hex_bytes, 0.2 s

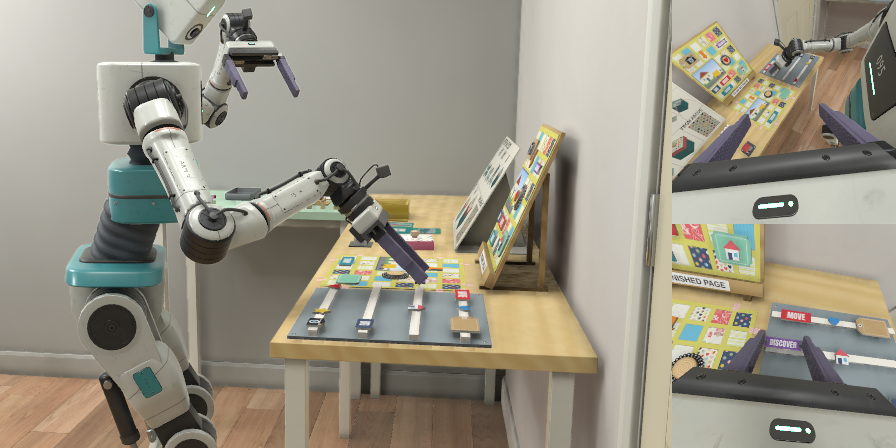R 169 379 1560, 69 71 -9, -13 0 -99, 69. L -162 37 2008, 39 65 -65, -87 2 -50, 128. Base. Camera 1236, 0 18 98, 100 0 0

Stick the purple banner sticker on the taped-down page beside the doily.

8566027F4800800800947800800800800800800000800800800
